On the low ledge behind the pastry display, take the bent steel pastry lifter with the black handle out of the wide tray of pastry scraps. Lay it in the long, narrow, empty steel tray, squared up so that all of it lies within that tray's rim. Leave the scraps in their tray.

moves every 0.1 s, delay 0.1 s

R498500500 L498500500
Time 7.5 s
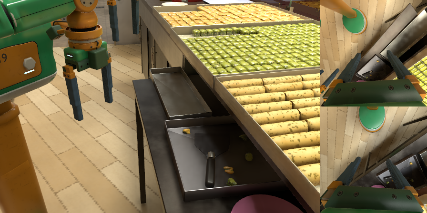C529 R464578382499600500556500583080e426526348 L476556453501600500556500583080e439509486

L499500500500499500500
L501501500498496500500
L505504501494492500500e504512508
L509508501490486500500e508522513
R499500500 L512512499488481502500e512528514
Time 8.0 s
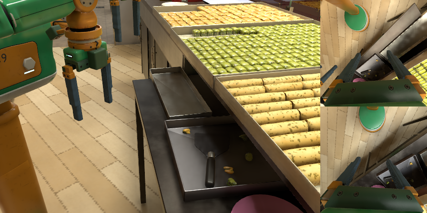C529 R463578382499600500556500583080e426526348 L477557453501600494548505588080e440511488

L515515496487478505500e517532512
L518519490486477507500e522538509
L520523482487476509500e529540502
L521523474491477511500e533539495
L521522466494479512500e539534486
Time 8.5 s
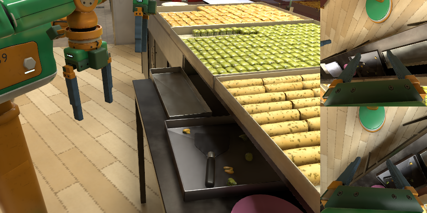C529 R463578382499600500556500583080e426526348 L488568448495595468506532594080e450530493

L520519460498482511500e539526477
Re501501502 L519514457503483508500e539516470
Re501500502 L519508456508484504500e536505464
L518501458511485499500e530495462
L517496464512486495500e523487464
